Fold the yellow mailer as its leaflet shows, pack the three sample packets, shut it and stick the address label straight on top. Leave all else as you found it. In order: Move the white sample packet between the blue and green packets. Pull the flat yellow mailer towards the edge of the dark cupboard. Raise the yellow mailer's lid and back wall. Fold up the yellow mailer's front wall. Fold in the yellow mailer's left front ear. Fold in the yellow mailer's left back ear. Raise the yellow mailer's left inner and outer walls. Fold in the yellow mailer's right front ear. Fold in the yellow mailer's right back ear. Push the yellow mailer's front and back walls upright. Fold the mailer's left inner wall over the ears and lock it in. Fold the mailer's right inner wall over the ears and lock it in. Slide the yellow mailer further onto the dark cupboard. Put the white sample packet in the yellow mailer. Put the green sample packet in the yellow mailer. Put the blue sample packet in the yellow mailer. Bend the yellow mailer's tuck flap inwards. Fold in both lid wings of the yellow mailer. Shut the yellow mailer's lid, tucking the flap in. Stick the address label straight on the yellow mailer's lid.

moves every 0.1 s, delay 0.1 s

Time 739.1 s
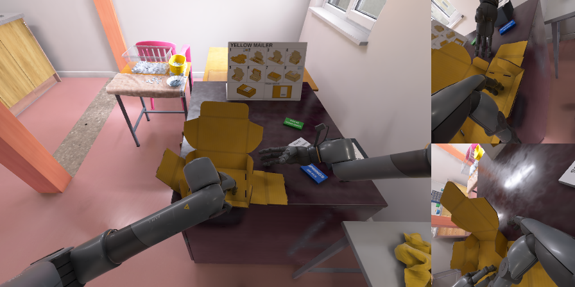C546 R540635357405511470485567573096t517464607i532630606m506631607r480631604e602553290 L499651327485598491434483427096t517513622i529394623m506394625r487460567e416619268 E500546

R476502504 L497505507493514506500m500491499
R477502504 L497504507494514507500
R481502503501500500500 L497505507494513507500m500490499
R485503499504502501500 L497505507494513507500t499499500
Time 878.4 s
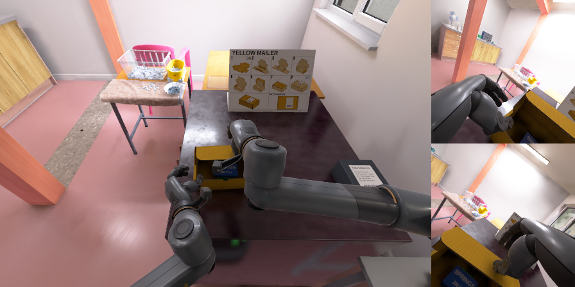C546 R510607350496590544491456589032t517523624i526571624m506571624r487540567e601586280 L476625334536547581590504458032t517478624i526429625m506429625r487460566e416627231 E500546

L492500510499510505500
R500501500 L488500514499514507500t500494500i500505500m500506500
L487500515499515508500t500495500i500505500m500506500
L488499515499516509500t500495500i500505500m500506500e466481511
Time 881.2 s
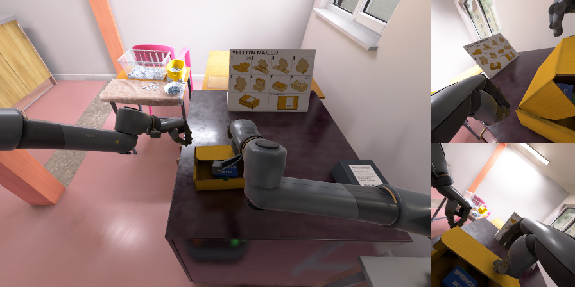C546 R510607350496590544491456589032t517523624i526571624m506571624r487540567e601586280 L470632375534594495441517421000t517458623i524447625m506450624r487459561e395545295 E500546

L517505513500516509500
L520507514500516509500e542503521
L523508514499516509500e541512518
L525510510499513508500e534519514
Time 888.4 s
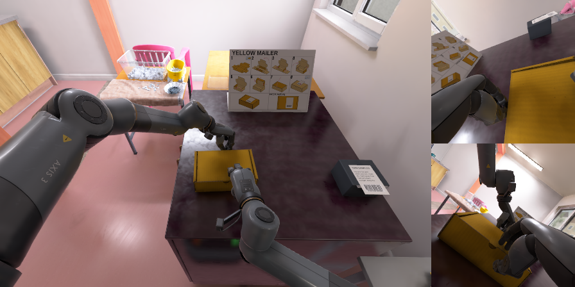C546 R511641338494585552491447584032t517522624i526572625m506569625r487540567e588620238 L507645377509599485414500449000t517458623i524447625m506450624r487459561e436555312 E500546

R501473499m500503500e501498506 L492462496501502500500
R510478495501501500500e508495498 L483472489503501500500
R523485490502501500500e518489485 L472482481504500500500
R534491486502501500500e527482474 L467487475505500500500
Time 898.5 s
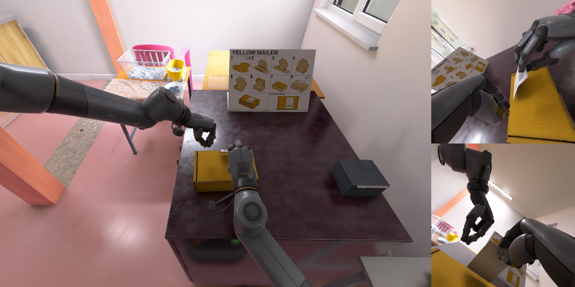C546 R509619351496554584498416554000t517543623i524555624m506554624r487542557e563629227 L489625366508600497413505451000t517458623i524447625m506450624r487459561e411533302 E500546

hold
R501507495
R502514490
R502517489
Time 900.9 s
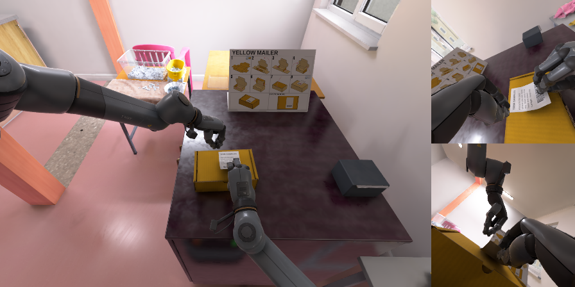C546 R509634345495553584497415553000t517543623i524554624m506554624r487542557e572627225 L497628366508600497413505450000t517458623i524447625m506450624r487459561e417535305 E500546

L530514497
L523512497
L512511498
L504510499
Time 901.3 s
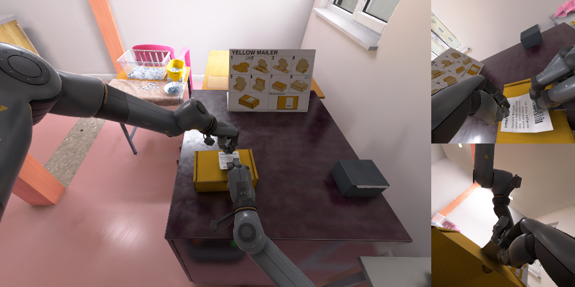C546 R509634345495553584497415553000t517543623i524554624m506554624r487542557e571627225 L509634364508600496413505451000t517458623i524447625m506450624r487459561e425538308 E500546

L501509500
L501509499
hold
hold
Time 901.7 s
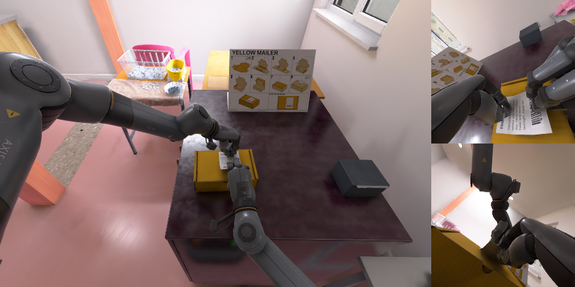C546 R509634345495553584497415553000t517543623i524554624m506554624r487542557e571627225 L510637365508600497413505451000t517458623i524447625m506451624r487459561e427542310 E500546

L499502500
hold
L499501500
L499495499
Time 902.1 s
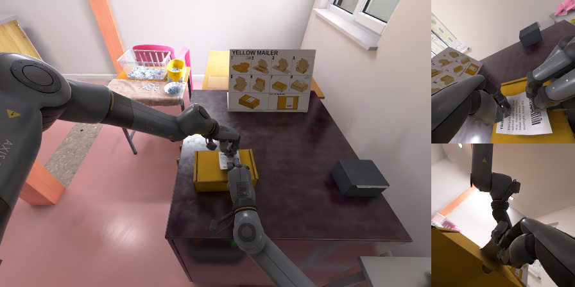C546 R509634345495553584497415553000t517543623i524554624m506554624r487542557e571627225 L510637365508600497413506451000t517458623i524447625m506451624r487459561e427542310 E500546

L500489498
L501489490
L501494482
L500500484
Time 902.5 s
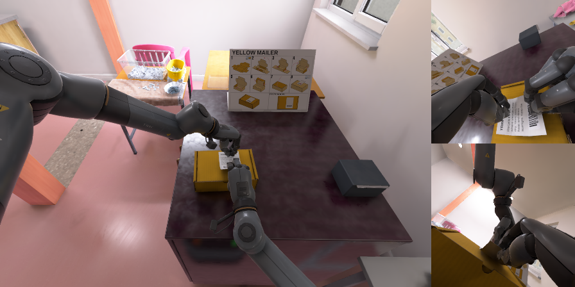C546 R509634345495553584497415553000t517543623i524554624m506554624r487542557e571627225 L510634361508600497413505451000t517458623i524447625m506450624r487459561e426538309 E500546

L500506491
L500510496
L500510499
L500509500
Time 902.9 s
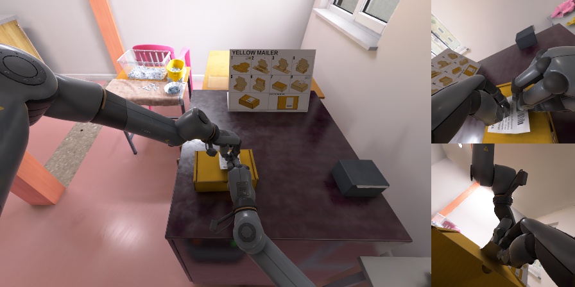C546 R509634345495553584497415553000t517543623i524554624m506554624r487542557e571627225 L510636358508600497413505450000t517458623i524447625m506450624r487459561e424538308 E500546

L500510499t502488496i499507497m500505497r500500501
R500498499 L500510499t503479492i499511496m500509495r500500499
Lt503476489i499513494m500511493r500499498
Lm500510494
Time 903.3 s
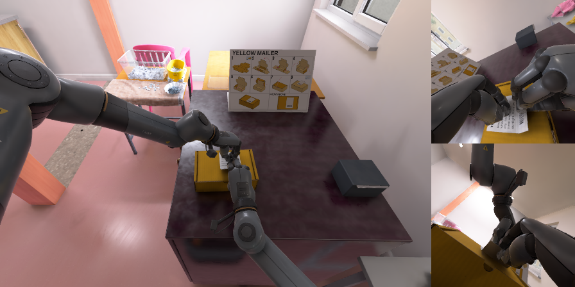C546 R509635346495554584497416554000t517542623i524554624m506554624r487542557e572627226 L510637358508600497413506451000t517456622i524447625m506451623r487459561e424540309 E500546

Li499513494r500499497
Rt502512496i499492497m500494497
R500495500t501504499i500497499m500498499
R500494501t500499500i500501500m500501500
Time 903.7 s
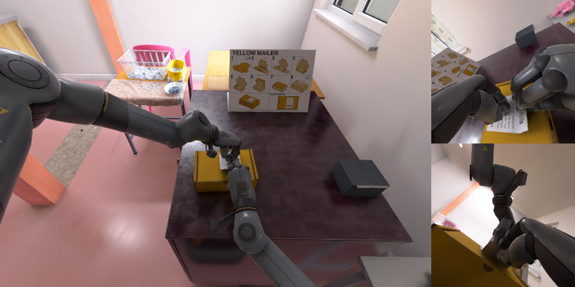C546 R509634346495554584496416554000t516541623i524554624m506554624r487542557e572627226 L510637358508600497413506451000t517455622i524447624m506452623r486458557e424540309 E500546

R500494502i500502500m500502500
R500495502t500500499i500503500m500503500
R500495502t500501499i500503500m500503500
R500495502t501497498i501506500m500506500r500499501
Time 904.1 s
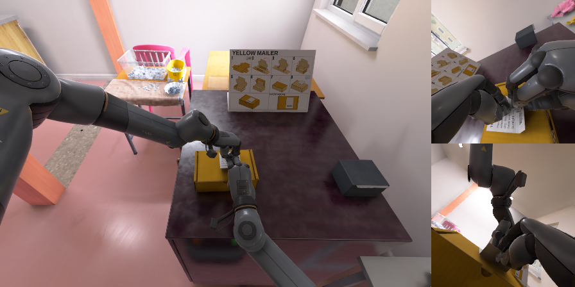C546 R509633347495553584496415553004t516536624i524556624m506556624r487542557e571627226 L510637358508600497413506451000t517455622i524447624m506452623r486458557e424540309 E500546

R500495502t501491499i501511501m500511501r500499505
R500495502t501488498i501512501m500512501r500499505
R500495502t501490498r500499506
R500496502t501494498r500499505
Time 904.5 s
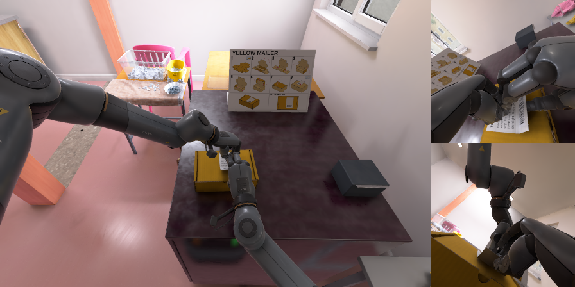C546 R509631347495553585497415553029t516522623i525568625m506568625r487541562e571627226 L510637358508600497413506451000t517455622i524447624m506452623r486458557e424540309 E500546

Rt501498499
Rt501501500r500500502
Rt501503500
Rt501505501r500500501
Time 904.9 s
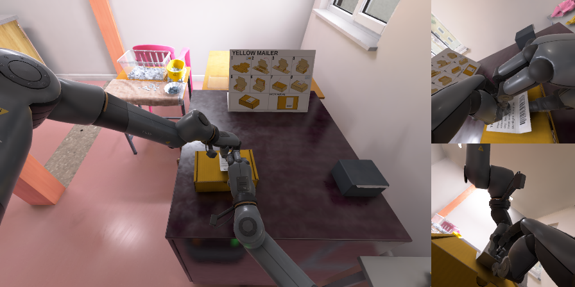C546 R509630348495553585497415553036t517517623i526570625m506570625r487540566e570628227 L510637358508600497413506451000t517455622i524447624m506452623r486458557e424540309 E500546

R501500500500500501500t501506500
R503500500500500507500t501506500
R505500501499500514500t501506500
R506500501499500517500
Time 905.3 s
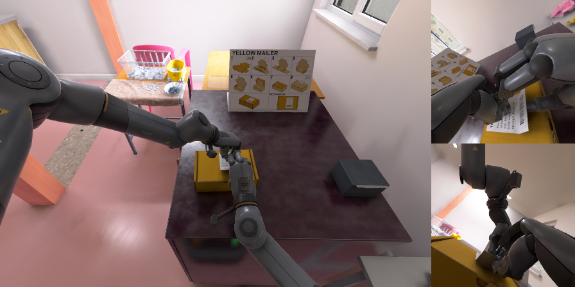C546 R509630348491553585503415553032t517521623i526570625m506570625r487540567e571627227 L510637358508600497413506451000t517455622i524447624m506452623r486458557e424540309 E500546

R506500501499500517500t500505500
R506500501499500517500
R506500501499500516500
R506500500499500514500t499504499
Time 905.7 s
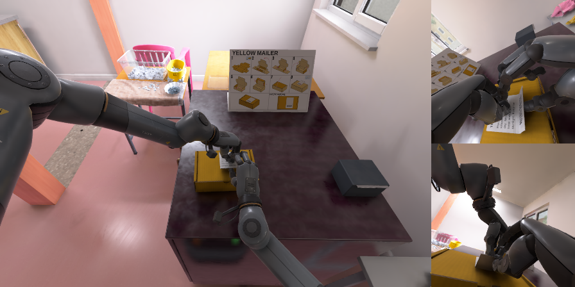C546 R511630348477549584524419554031t518523624i526570625m506570625r487540567e574627227 L510637358508600497413506451000t517455622i524447624m506452623r486458557e424540309 E500546

R505500499499501511500
R504499496500501506500t499505499
R502499494500500502500
R502498494t500504499
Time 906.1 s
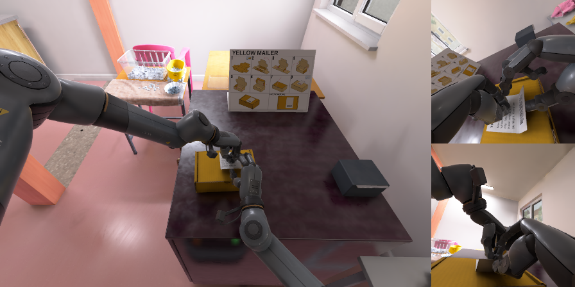C546 R512630347471546584535424554029t517524624i526570625m506570625r487540567e575626226 L510637358508600497413506451000t517455622i524447624m506452623r486458557e424540309 E500546

R501499495t500499500
R500500496t500497501
R500500496
R500500498t500499500
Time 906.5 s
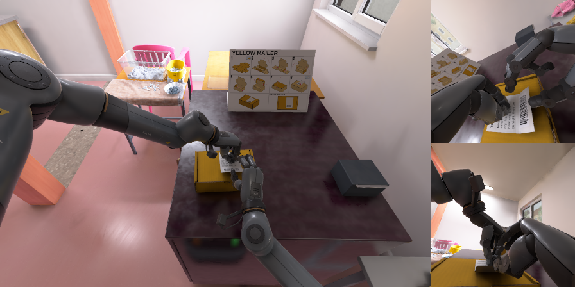C546 R512629344471546584535424554029t517524624i526570625m506570625r487540567e576626224 L510638358508600497413506451000t517455622i524447624m506452623r486458557e424540309 E500546

hold
hold
hold
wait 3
R500502503
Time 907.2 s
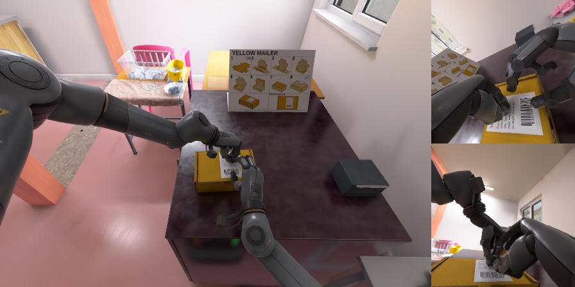C546 R512629343471546584535424554030t517524623i526570625m506570625r487540567e576625223 L510638358508600497413506451000t517455622i524447624m506452623r486458557e424540309 E500546

hold
hold
hold
R501498494
R502496488
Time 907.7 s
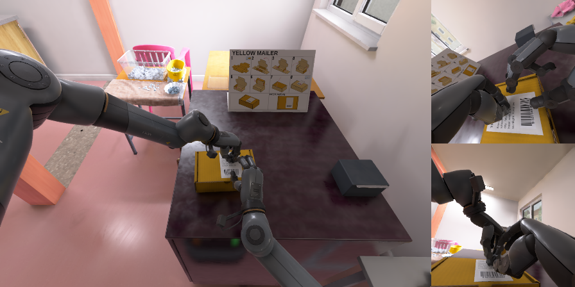C546 R512629344471546584535424554030t517524623i526570625m506570625r487540567e576625224 L510638358508600497413506451000t517455622i524447624m506452623r486458557e424540309 E500546

R505496488499499498500
R510495492499497497500
R519496498499494494500
R527496503498491492500 L499506500
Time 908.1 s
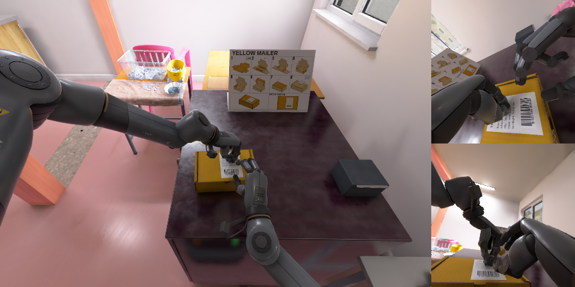C546 R514627338470548583532423556030t517524623i526570625m506570625r487540567e579623219 L510638358508600497413506451000t517455622i524447624m506452623r486458557e424541309 E500546

R532495506497490490500 L500502500
R533495507497489489500 L500496499
R533494506497489489500 L501490498
R533493505498489489500 L501487495r500500499
